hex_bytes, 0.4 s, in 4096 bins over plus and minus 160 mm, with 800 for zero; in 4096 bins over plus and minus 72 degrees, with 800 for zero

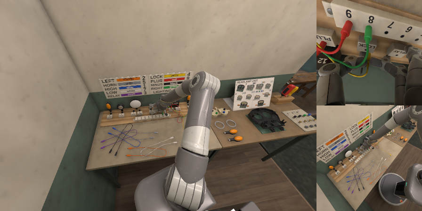R 16 825 785, -16 85 51, -94 2 -33, 4, tips 0 -17 159, 30 95 177, 0 11 161, -30 95 176. Base. Camera 890, 0 71 71, 100 0 0

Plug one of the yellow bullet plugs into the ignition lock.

81C79B7EF800800800FFF800800800800800800800800800800800800800800800
